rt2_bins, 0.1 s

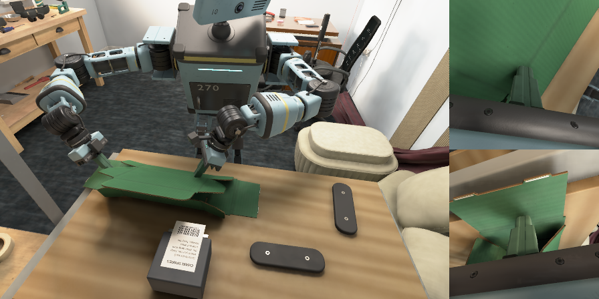R 505 -359 36, 12 49 -86, -98 19 -2, 0. L 553 -51 82, 12 -47 -88, -98 -21 -2, 0. Base. Camera 1054 24 627, -75 1 -66, -2 100 3

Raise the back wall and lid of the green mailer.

0 128 128 128 128 128 128 255 128 128 127 128 128 128 255 128 128 128
